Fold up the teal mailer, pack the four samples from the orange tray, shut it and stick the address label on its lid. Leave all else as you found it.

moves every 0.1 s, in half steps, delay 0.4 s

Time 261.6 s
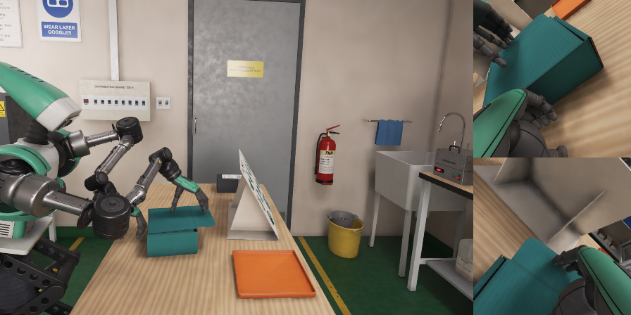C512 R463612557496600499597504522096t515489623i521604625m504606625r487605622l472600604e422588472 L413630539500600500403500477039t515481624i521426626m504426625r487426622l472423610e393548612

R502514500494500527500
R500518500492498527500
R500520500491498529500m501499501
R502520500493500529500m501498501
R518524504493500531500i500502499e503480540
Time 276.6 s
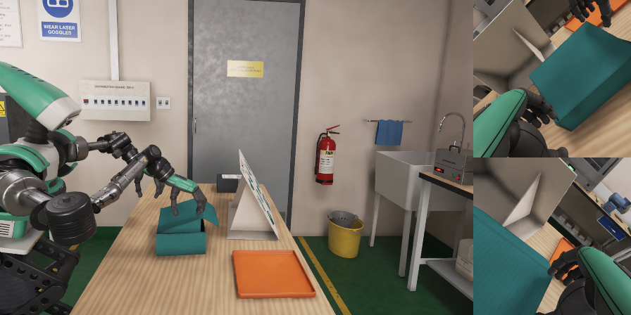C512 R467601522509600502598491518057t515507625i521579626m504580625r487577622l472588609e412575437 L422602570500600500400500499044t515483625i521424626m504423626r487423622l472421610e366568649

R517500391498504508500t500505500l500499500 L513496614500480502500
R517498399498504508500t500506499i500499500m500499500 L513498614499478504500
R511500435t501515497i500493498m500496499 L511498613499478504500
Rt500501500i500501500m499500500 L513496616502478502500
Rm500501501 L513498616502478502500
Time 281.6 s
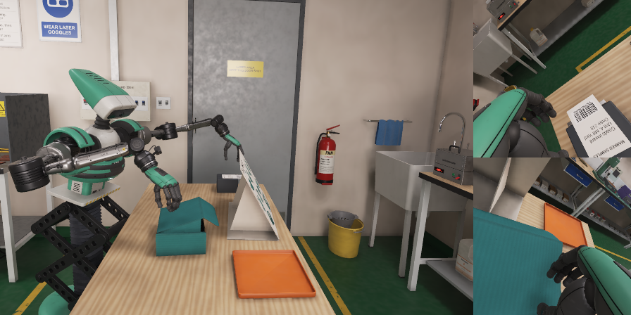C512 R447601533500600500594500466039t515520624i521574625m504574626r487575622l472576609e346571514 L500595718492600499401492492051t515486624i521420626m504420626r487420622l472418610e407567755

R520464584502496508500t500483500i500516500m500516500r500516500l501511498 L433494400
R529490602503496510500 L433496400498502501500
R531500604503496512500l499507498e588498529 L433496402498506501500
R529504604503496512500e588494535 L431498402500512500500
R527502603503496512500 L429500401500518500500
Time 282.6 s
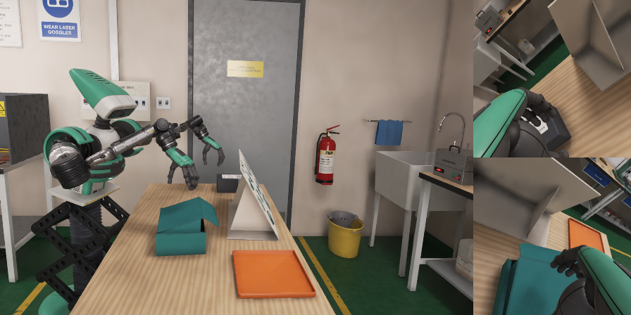C512 R455590565489599503595511470082t515498624i521595625m504595626r487595622l472595607e374569522 L475594682493600500400493499051t515486624i521420626m504420626r487420622l472418610e411567752

R525504597504496509500e559488567 L430520415499542496500
R517502564 L428520413499542496500
L428520413498540499500t500496500i500503500m500503500r500503500l500501500
R500500500500500500500 L425520410498530501500t500495500i500506500m500505500r500505500l500503500
L424518408501518502500t500495500m500505500r500505500e558500421
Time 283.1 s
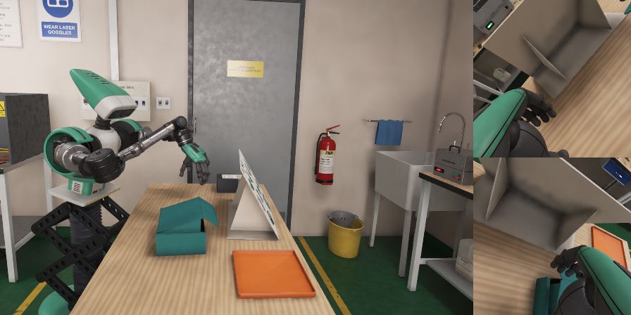C512 R463591594478597505594523474082t515498624i521595625m504595626r487595622l473594607e393568538 L455599656497600501405497532051t515486624i521420626m504420626r487420622l472418610e416567748

L421518409502502499500t500493499i500504499m500502499l500504500
R500500500 L421516411501488498500t500499500i500501500m500502500l500500499
L418516414497476497500m500501500l500502500
L418514414497466497500i500499500e543492340
L418514414498462499500e521464325
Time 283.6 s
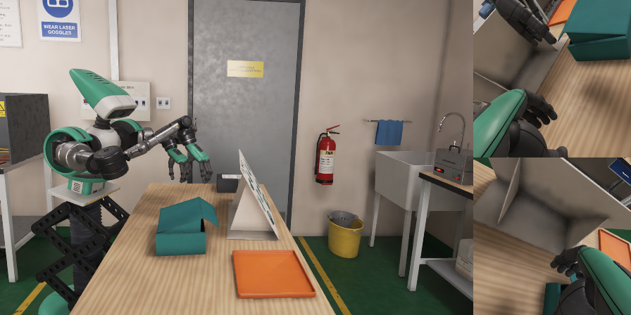C512 R464591599476597506594524475082t515498624i521595625m504595626r487595622l473594607e398567543 L437604634498600502417497555041t515481624i521426626m504425625r487424622l472421610e428569734

L423514417499462498500e502440334
L449508447499474498500e490450391
L478502479
hold
hold
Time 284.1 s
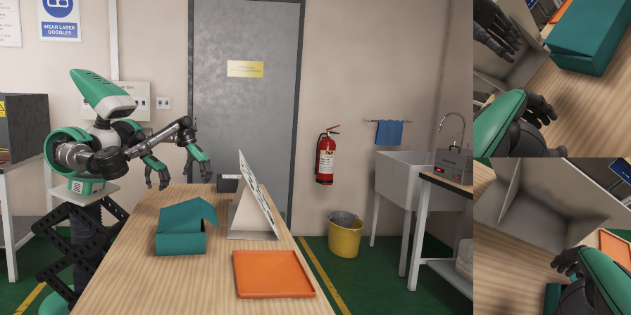C512 R464592599476597506594524475082t515498624i521595625m504595626r487595622l473594607e398567543 L419608615499600500407499536039t515480624i521426625m504426625r487425622l472423610e440567697

hold
hold
hold
R498498499
R499498498
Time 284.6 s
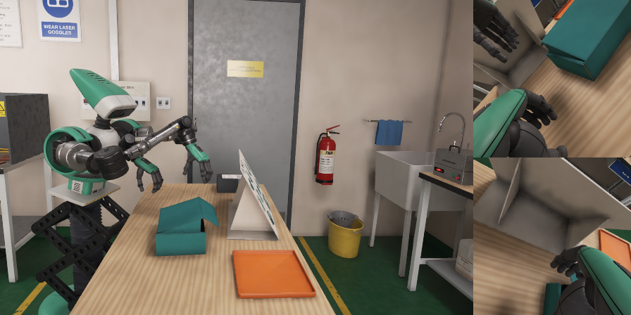C512 R464592599476597506594524475082t515498624i521595625m504595626r487595622l473594607e398567543 L413609608500600500403500525039t515480624i521426625m504426625r487425622l472423610e439560683

hold
hold
hold
B500498501
B500492504
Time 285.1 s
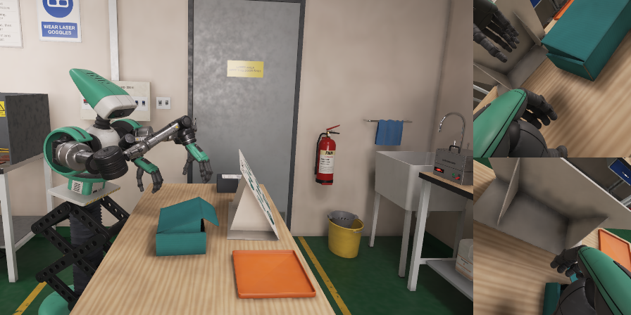C512 R464591599477597506594524475082t515498624i521595625m504595626r487595622l473594607e398567543 L412609608500600500403500525039t515480624i521426625m504426625r487425622l472423610e439560683

B501484509
B501474514
B502465519
B502457524
B503451528
B503444531
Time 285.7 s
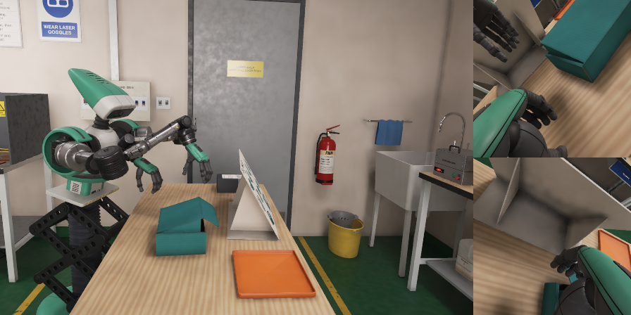C512 R464591597476597505594524477082t515498624i521595625m504595626r487595622l473594607e398567541 L412609606500600500403500524039t515480624i521426625m504426625r487425622l472423610e438560681

B504439534
B504434537
B504432539
B504430539
L500500500 B504430539
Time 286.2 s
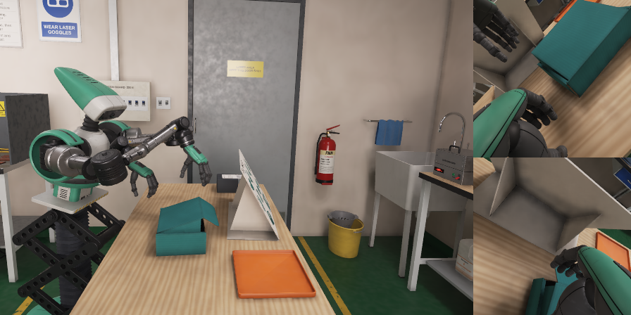C512 R464591586476597503596524485082t515498624i521595625m504595626r487595622l473594607e403567525 L411609589500600500401500515039t515480624i521426625m504426625r487425622l472423610e430560668

B504430539
B504432538
B504436536
B504441533
B503447530
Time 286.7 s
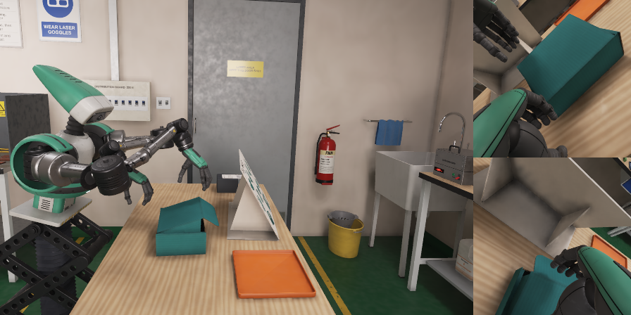C512 R465591569476597500597524499082t515498624i521595625m504595626r487595622l473594607e412567502 L412609566500600500400500501039t515480624i521426625m504426625r487425622l472423610e421560647

B503453526
B502461522
B501469517
B500478512
B501487507
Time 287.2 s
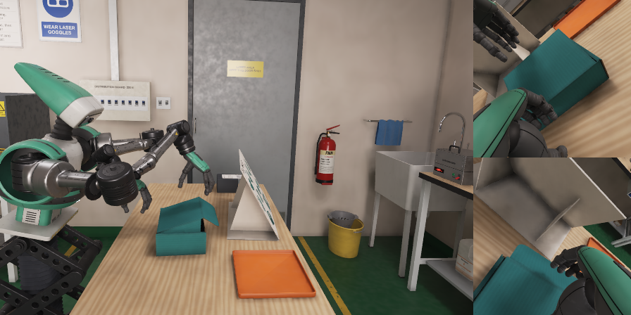C512 R468592555476597497597524510082t515498624i521595625m504595626r487595622l473594607e424567481 L416609545500600500401500489039t515480624i521426625m504426625r487425622l472423610e415560627

hold
hold
hold
hold
hold
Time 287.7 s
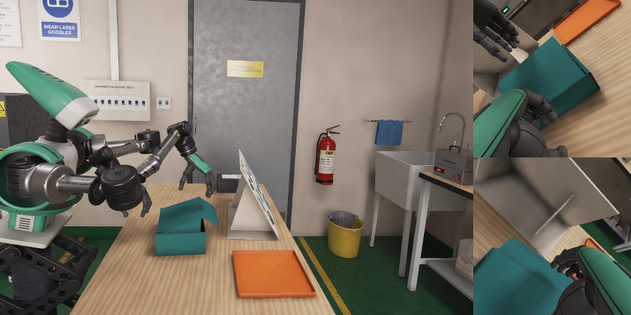C512 R470591549476597496596524515082t515498624i521595625m504595626r487595622l473594607e430567472 L418609537500600500401500485039t515480624i521426625m504426625r487425622l472423610e413560617

hold
hold
hold
R519514505498500510500 L502534502e498488500
R539530510497500520500 L505570505e500498502
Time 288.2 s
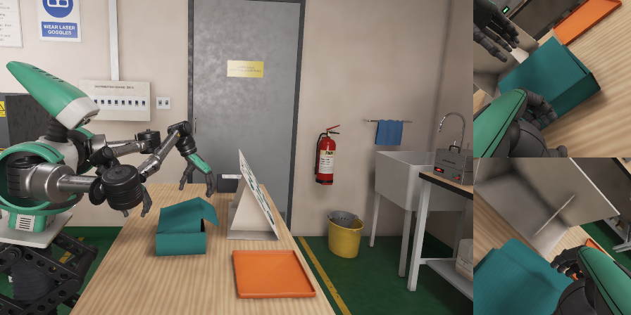C512 R470591550476597496596524514082t515498624i521595625m504595626r487595622l473594607e430567472 L418609538500600500401500485039t515480624i521426625m504426625r487425622l472423610e413560617

R550542514496500526500 L509590507e502516502
R550542516496500526500 L511584510e501532504
R545538513497500522500 L515564506e501526506
R535538509498500516500 L517542505
R519536505498500510500 L514520502
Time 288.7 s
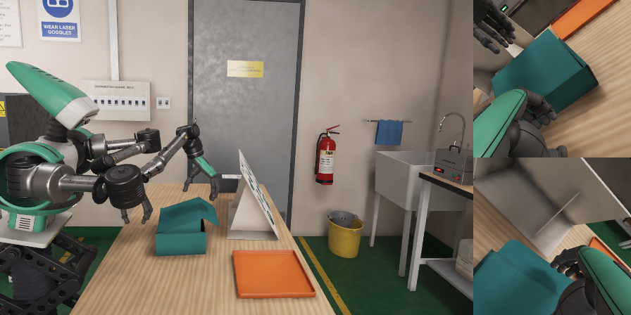C512 R474595551468594495593533514082t515498624i521595625m504595626r487595622l473594607e431567476 L419618538500600501401500485039t515480624i521426625m504426625r487425622l472423610e413559617

R510532504 L506506501
R502530500
R494522499501500496500
R469480491502500486500
R448448486503500478500
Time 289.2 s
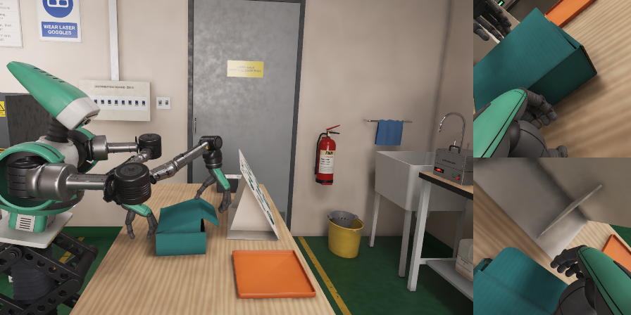C512 R482605553453588493587548513082t515498624i521595625m504595626r487595622l473594607e432569488 L423630540500600500401500485039t515480624i521426625m504426625r487425622l472423610e413565618

R473480492501500492500
R513536506498500516500
R523546510495500530500
R503518507496500528500
R486494498497500518500
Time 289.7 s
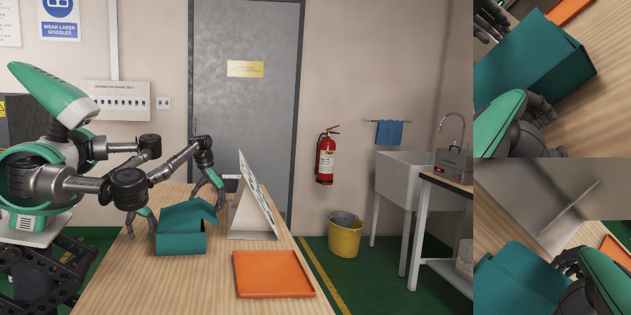C512 R476603552462592494591539514082t515498624i521595625m504595626r487595622l473594607e432571481 L423630540500600500401500485039t515480624i521426625m504426625r487425622l472423610e413565618

R481490495498500510500
R481490495499500506500
R482494497499500506500m500498499
R482496497500500502500e500496486
R478496497501500496500m500497499 Lm500499500
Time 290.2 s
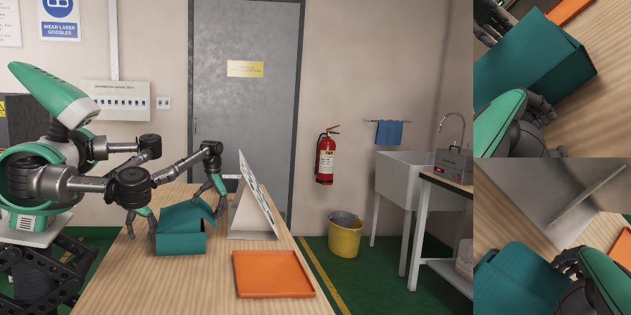C512 R478608553446584491583555513083t515498624i521595625m504597626r487595622l473594607e432572488 L423630540500600500401500485039t515480624i521426625m504426625r487425622l472423610e413565618

R476494496501500494500
R474496496501500494500m500496500
R474498496502500490500
R474500496502500486500i501498500 Lm500498500
R472500496502500484500m500496501
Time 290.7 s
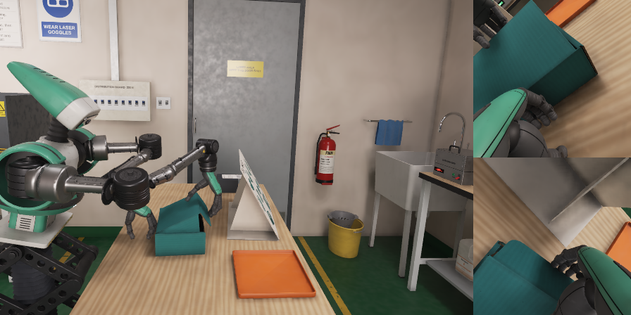C512 R473607552445583491582556513083t515498624i521596625m504597625r487595622l473594607e432572485 L423630540500600500401500485039t515480624i521426625m504427625r487425622l472423610e413565618

R472500496502500484500
R474502496502500484500i500497501
R476504496502500486500
R478504497502500486500i500497501 Lm499497500
R480504497502500486500
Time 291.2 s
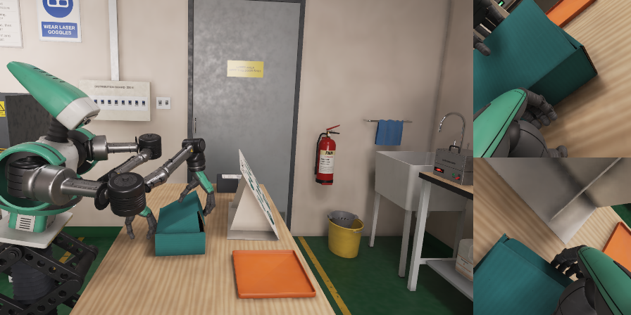C512 R467607551455589493588546513083t515498624i521596625m504596625r487595622l473595607e431574478 L423630540500600500401500485039t515480624i521426625m504427625r487425622l472423610e413565618

R484502498502500490500m500496500
Ri499496500
hold
hold
Lm500497500
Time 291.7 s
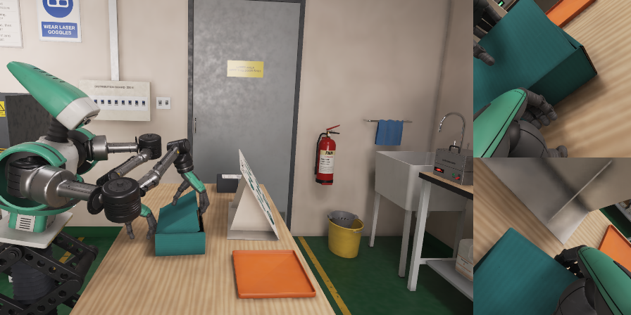C512 R462608550467594495593533514083t515498624i522596626m504596625r487595622l473595607e430575471 L422630539500600500401500485039t515480624i521426625m504426625r487425622l472423610e413565618

R498502500501500496500
R496504499502500488500
R496508499503502482500 Lm500497501
R496508499503502478500
R498510500503502480500i500498501
R500510500502500486500i500499501m500498501
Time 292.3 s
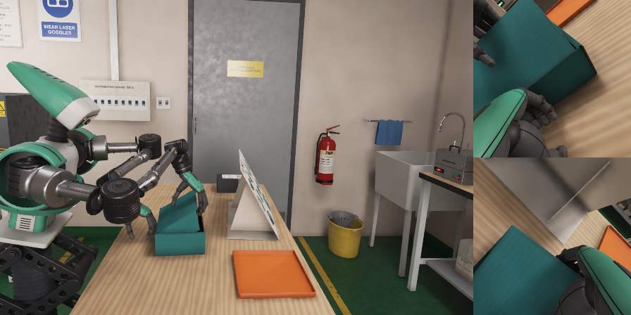C512 R462608550469595495594532514081t515498624i521594625m504594625r487595622l473595607e429576470 L422630539500600500401500485039t515480624i521426625m504426625r487425622l472423610e413565618

R504512501m500499500
R506514501i500499500
R508516501500502498500t500502500
R508516501501500496500t501504501 Lm500499499
R506514501501500494500t501506501
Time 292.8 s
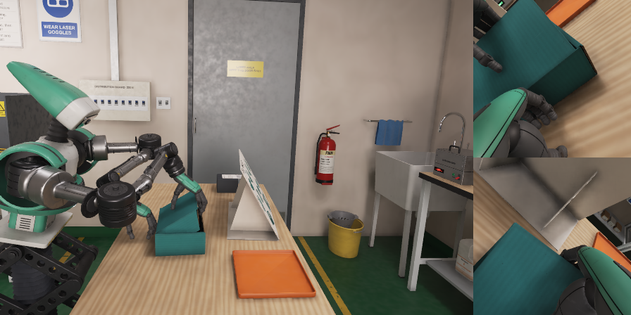C512 R462609550484599498598516514082t515497624i521594626m504594625r487595622l473596607e428577466 L422630539500600500401500485040t515480624i521426625m504425626r487425622l472423610e413565618

R504510501t501507501l499502499
Rt501508501m500498500
Rt501509502
Rt501510502i500498500
Rt501511502
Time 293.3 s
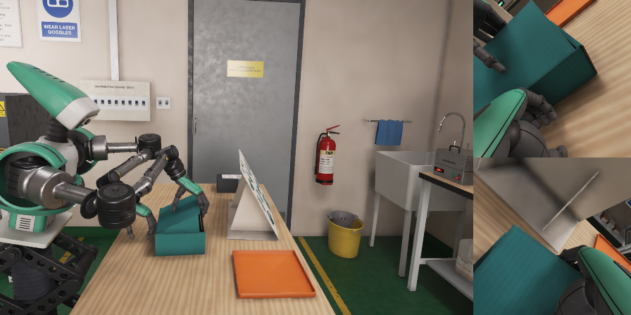C512 R464611551486599498598514515086t515494623i521595626m504595625r487595622l473596607e428578466 L422630539500600500401500485039t515480624i521426625m504426625r487425622l472423610e413565618

R503506496498492498500t501512502l499502499 Lm500497501
R503504492498482500500e494494485
R504504490498476502500t501513501
R504504488500474502500t498513501l500502499
R506504489500474500500t495512501l500501499 Lm500499500
R508504489500472498500i501496501 Lm500501500
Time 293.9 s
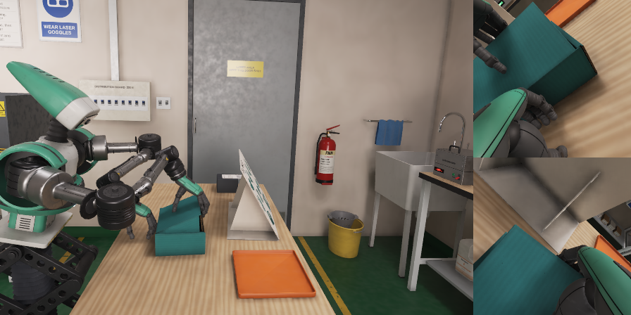C512 R464612550486599497597514518085t517495624i521596625m504595625r487595622l472596607e428578466 L422630540500600500401500485040t515480624i521426625m504425625r487425622l472423610e413565618

R508506489500472498500t492510501i501495501
R508508489500474498500t490509500
R507506493t491509500i501494501 Lm500501500
R505504495501492496500t490508500
Rt493508500i501493501m500499500
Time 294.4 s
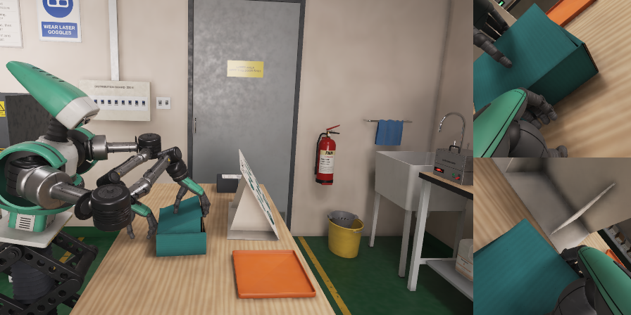C512 R465612548485599494591516538081t521500625i521597625m504594625r487595622l473593608e426577462 L423630540500600500401500485040t515480624i521426625m504424626r487425622l472423610e413565618

Rt492508500
hold
Rt492508500m500500501
Ri500493501
R504504499t492502501i500498501m500505500r500505500l499506497
